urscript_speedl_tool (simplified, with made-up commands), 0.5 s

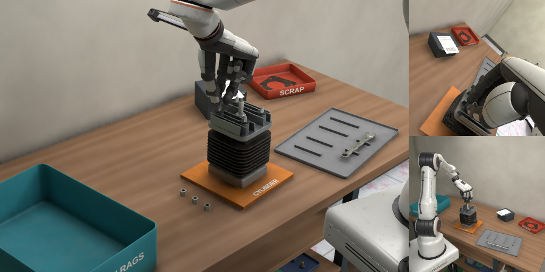R 51 681 1398, -1 100 0, 60 0 80, 1, tips 21 56 176, 34 77 178, 8 79 178, -15 61 79, -31 60 72. Base. Camera 904, 1 49 87, 100 -2 0

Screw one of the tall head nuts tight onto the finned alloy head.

speedl(in_tool([-0.001, 0.001, 0.023, 0.00, 0.00, 0.00]), a=5)
rq_move(255)
set_thumb([0.000, 0.000, 0.000])
set_index([0.000, 0.000, 0.000])
set_middle([0.000, 0.000, 0.000])
set_ring([0.000, 0.000, 0.000])
set_little([0.000, 0.000, 0.000])
set_base([0.000, 0.000, 0.000])
